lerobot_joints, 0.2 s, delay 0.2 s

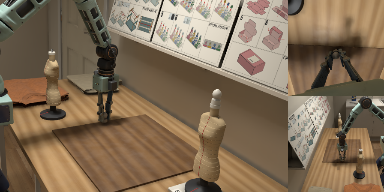R joints -2 43 7 107 -10 30 -92, 500 64 42, 0 0 -100, 95 30 0, 23. Torso joints 394. Base. Camera -115 -1189 634, 51 79 -33, 85 -52 7
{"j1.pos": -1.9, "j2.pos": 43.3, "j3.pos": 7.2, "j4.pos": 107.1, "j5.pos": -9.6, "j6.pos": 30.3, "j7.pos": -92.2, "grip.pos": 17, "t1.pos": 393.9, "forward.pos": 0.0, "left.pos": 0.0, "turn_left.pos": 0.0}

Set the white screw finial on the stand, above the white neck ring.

{"j1.pos": -1.1, "j2.pos": 31.4, "j3.pos": 11.4, "j4.pos": 109.0, "j5.pos": -9.1, "j6.pos": 40.8, "j7.pos": -95.0, "grip.pos": 14, "t1.pos": 393.8, "forward.pos": 0.1, "left.pos": -0.1, "turn_left.pos": 0.0}
